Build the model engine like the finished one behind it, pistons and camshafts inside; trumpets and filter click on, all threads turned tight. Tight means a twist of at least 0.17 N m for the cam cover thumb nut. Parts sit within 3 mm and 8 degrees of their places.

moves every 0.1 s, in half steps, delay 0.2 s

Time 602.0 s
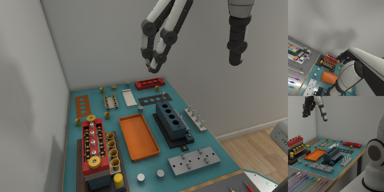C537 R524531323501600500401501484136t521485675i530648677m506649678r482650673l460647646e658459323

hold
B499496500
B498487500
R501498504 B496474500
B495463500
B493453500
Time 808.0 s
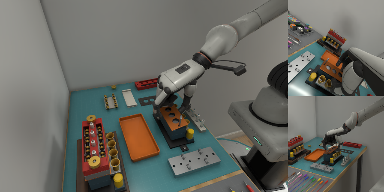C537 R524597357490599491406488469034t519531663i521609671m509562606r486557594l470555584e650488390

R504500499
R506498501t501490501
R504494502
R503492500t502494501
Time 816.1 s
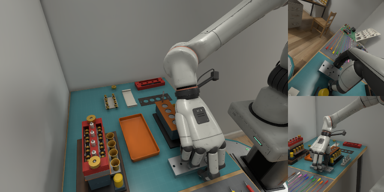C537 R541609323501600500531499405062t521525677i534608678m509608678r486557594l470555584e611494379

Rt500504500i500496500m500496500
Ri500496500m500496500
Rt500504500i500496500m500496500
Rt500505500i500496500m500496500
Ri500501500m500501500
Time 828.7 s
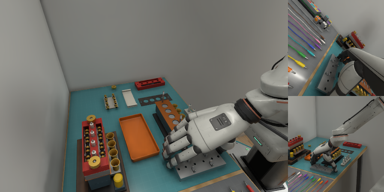C537 R541611325492597522404498473136t521478671i529657672m506655673r482653671l461644648e638488384

Rt500498499i501500500l499513491
Rl500507495
Rm500501500l499506496
R501496502
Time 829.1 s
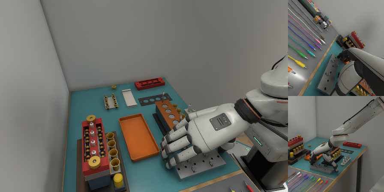C537 R541611325492597522404498473136t521474669i530659670m506659671r482661666l461653642e638488384

R501480502
R500464503
R500454503
R501454502
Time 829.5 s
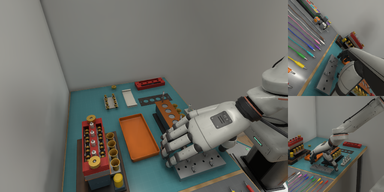C537 R541608325492597522404498473136t521473669i530659670m506660671r482661666l460657639e638488385

R500472500
R500490500
hold
hold
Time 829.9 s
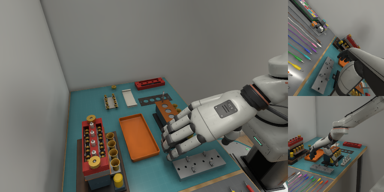C537 R541601325492597522404498473136t521473669i530659670m506660671r482661666l460657639e642488388

hold
Rt500501501i501499502r500498501
Rt500504503i502495504m501497502r500469504l501489507
Rt500509505i503489506m502493504r501418484l504448513
Rt501511506i502490505m502491505r503409449l509408486
Rt500507504m502493504r503440432l508417444
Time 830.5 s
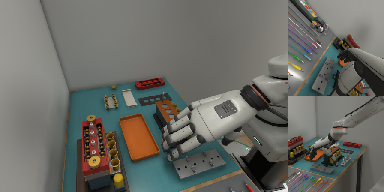C537 R541601325492597522404498473136t521476671i532656673m507658673r482637670l461648645e642488388

Ri501499501l504459437
hold
Rl500501489
Ri500499500r501500497l501501496
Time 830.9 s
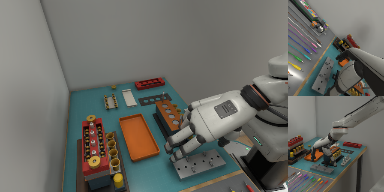C537 R541601325492597522404498473136t521485675i534649677m509650677r485557601l469554591e642488388

R500496503t500507501i500497501m500496500r500501494l501501498
R500484503t500513501i500492501m500491500
R500472500500502500500t500515501i500487501m500487500r500500497
R504472492497512500500t500512500i500488500m500487500
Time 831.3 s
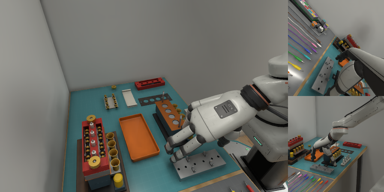C537 R541600325492597522404499473136t521489676i534647678m509647678r486557596l470555585e642488388

R507480484496524498500t500512500i500490499m500487500
R505486481496534498500t500513500i500489500m500487500
R503492482496538498500t500514500i500488500m500488500
R504496483494538499500t500512500i500487500m500488500
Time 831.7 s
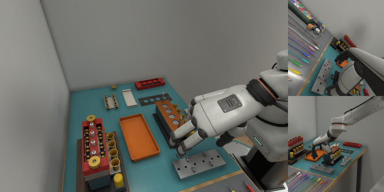C537 R542595323495598521401498486101t521507677i534630678m509629678r486557594l470555585e641488387

R504496486494538499500t500510500i500488500m500488500
R505496488494538499500t500499500i500494500m500494500
R504498489496538501500t500502500i500499500m500499500r500500499l500500499
R504500489496538501500t500499500i500498500m500498500l501500500
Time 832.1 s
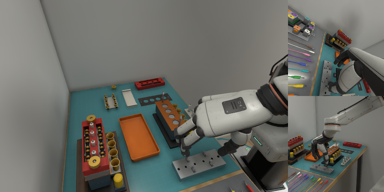C537 R543594319501599517401498516071t521522677i534614678m509613678r486557594l470555585e636489380

R504500489496540501500t500504500i500495500m500495500l500500501
R504502489496538501500t500504500l500500501
R504504489494538502500t500504500i500499500m500499500l500500499
R503508495494538502500t501509499i500496500m500497500r500501497l501501497
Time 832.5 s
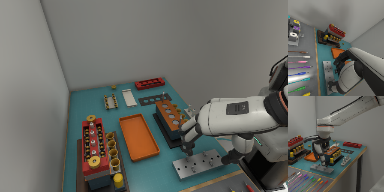C537 R544594316504599512411498545066t521522677i534610678m509610678r486557593l470555585e630490373

R503510497496538501500t500501500i500499500m500499500r500500501l501500500
R500512503497538503500t500498500l500500501
R498512510497538503500r500500502
R499512514497538503500
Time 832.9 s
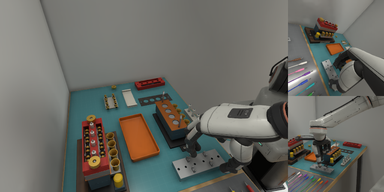C537 R544596314504600507428498570058t522528676i534607678m509607678r486557593l470556584e626493366

R497512515497538505500
R496514517497538505500
R496514521498538504500
R495512519500526503500
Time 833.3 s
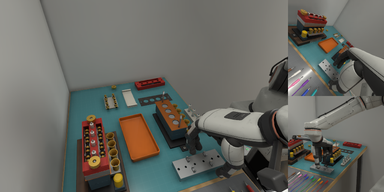C537 R543599316502600503452498588062t521525676i534608678m509608678r486557594l470556584e621495362

R497510518498514501500
R499504511498506501500
R499500506500502500500
hold
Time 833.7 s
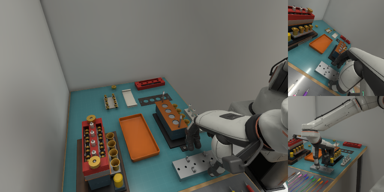C537 R542602320500600502469499595062t521525676i534608678m509608678r486557594l470556584e619496361

R501498502
hold
hold
R500518503
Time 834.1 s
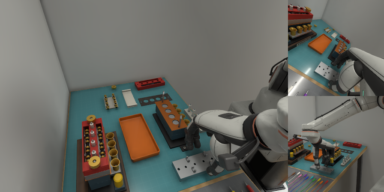C537 R542602320500600502469498595062t521525676i534608678m509608678r486557594l470556584e619496361

R500536503
R500538503
R500526503
R500512503
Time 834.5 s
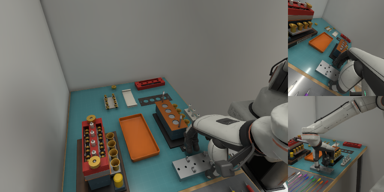C537 R542608320501600502469498595062t521525676i534608678m509608678r486557594l470556584e617497359

hold
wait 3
R501500502t500505500i500495500m500496500
R501502502
Rt500505500i500495500m500496500
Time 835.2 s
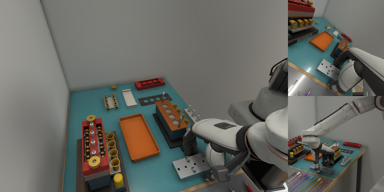C537 R542609320500600502469498595061t521525676i534608678m509608678r486557594l470556584e617498358

Rt500504500i500495500m500496500
Rt500504500i500500499m500500501
Rt500505500i500501500m500501500
Rt500501500i500499500m500499500
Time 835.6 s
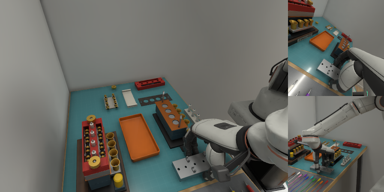C537 R542610320500600502469499595053t521529677i534602678m509603678r486557594l470556584e617497358

Rt501513498i499491499m500492498r500500498l501500498
Rt502527493i498484497m500486496r500500496l501500496
R503500503t503538489i498481496m499483494r500500496
R503498503r500500496l501501496
Rt503538489i498481495m499482494r500500496l501501496
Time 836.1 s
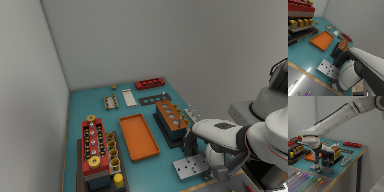C537 R542610320500600501469499595048t522531676i533601678m509601678r486557591l470556582e617497358

R500496503t503537489r500500496
Rr500501496l500501497
Rr499501496l500501497
hold
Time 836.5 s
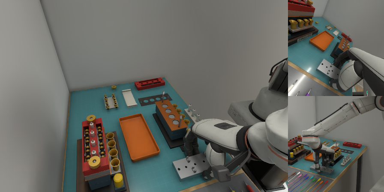C537 R542610320500600502469498595048t521532677i533601678m508601678r486557586l470557577e617498358

Rr499501497l500501497
R501492502500498500500
R503468503500492500500r500502498l500501498
R501440504500486500500
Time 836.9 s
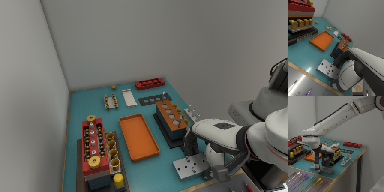C537 R542610320501600502469498595048t521532677i533601678m508601678r486558582l469558573e617497359

R498414510500470500500
R494404515500452500500r499502499
R491406523501444502500
R489418527500444503500
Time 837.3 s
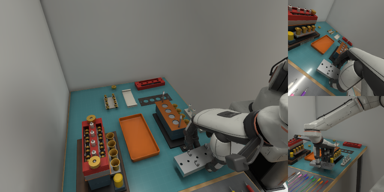C537 R541596321501600502452499588048t521532677i533601678m508601678r486560580l469559572e625492369

R485430533498444501500
R485436538500442500500
R481444544500444500500
R478448549500444503500
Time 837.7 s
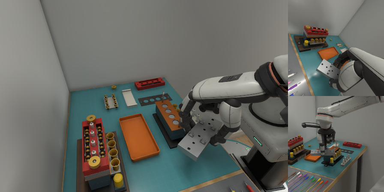C537 R538579327500600502419499559048t521532677i533601678m508601678r485561580l469559572e639488385

R475456554498444504500
R473466558498446501500
R474478557498454501500
R475486554498460501500
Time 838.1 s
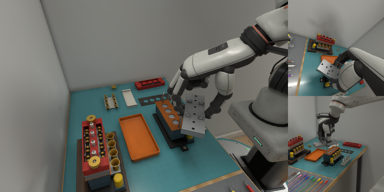C537 R533570338500600501402500518048t521532677i533601678m508601678r485561580l469559572e652489394

R475494552498464501500
R475506552500466503500
R475518554500468503500
R478528549498472501500
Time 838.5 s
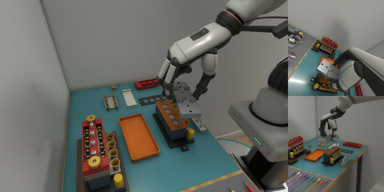C537 R528568349500600501401500486048t521532676i533601678m509601678r485561580l469559572e656489393

R485536535498482501500
R491536520
R496520508501498502500
hold
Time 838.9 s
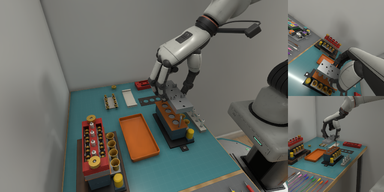C537 R523576358500600500405500469048t521532676i533601678m508601678r485561580l469559572e653489390

hold
R503496500
hold
R504500502
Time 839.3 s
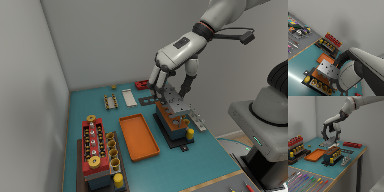C537 R523577358499600500405499469048t521532677i533601678m508601678r485561580l469559572e653489390

R506502501500502500500
hold
hold
hold
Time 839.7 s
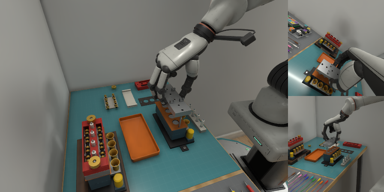C537 R524578358499600500405499469048t521532677i533601678m508601678r485561580l469559572e653489390

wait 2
R501500502
R501506502
R501508502
R501508502
R501508502t502537489m500483495
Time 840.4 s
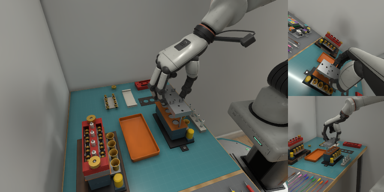C537 R524580358499600500405500469048t521532677i533601678m508601678r485561580l469559572e653489390

R501508502
R500506500
R500506500
R503508500
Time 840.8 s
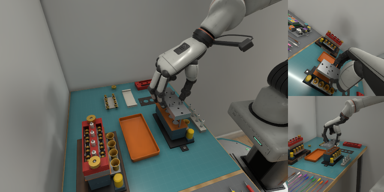C537 R524582358499600500405499469048t521532676i533601678m509601678r485561580l469559572e652489390

R503508500
R501508502
R501508502500498500500
R501508502
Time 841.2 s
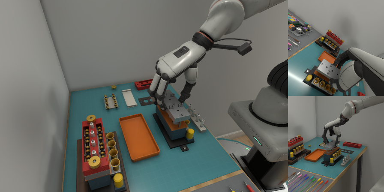C537 R524584358499600500405499470048t521532676i533601678m509601678r485561580l469559572e651489390

R501508502
R501508502
R501508502
R501508502
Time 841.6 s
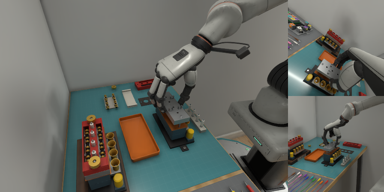C537 R524587358500600500405500469048t521532676i533601678m509601678r485561580l469559572e650488390

R501508502
R503508500
R503508500
R501508502
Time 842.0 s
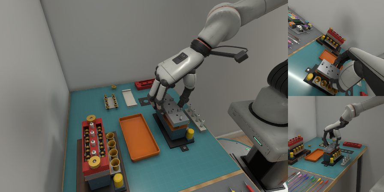C537 R524589358499600500405500469048t521532676i533601678m509601678r485561580l469559572e649488390

R501508502
R501508502
hold
hold
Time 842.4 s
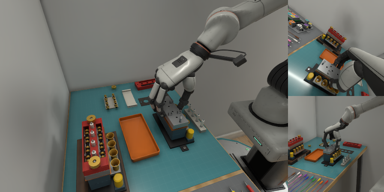C537 R524592358499600500405500469048t521532676i533601678m509601678r485561580l469559572e648488390

hold
R501502502t502521495i499489498m499490497
Rt500502500i500499500m500499500
Rt500499500i500501500m500501500
Rt500499500i500501500m500501500
Rt500499500i500502500m500502500
Rt500498500i500502500m500502500
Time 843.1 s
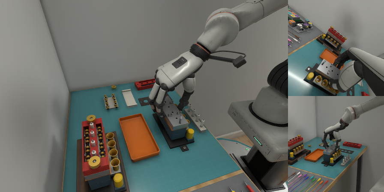C537 R524592358499600500405499469052t521530677i534603678m509603678r485561580l469559572e648488390

Rt500492500i500508500m500507500r500498503l500499502
Rt500494500i500506500m500505500r500499505l501497508
Ri500503500r501496507l500499506
Rr500498508l501499503
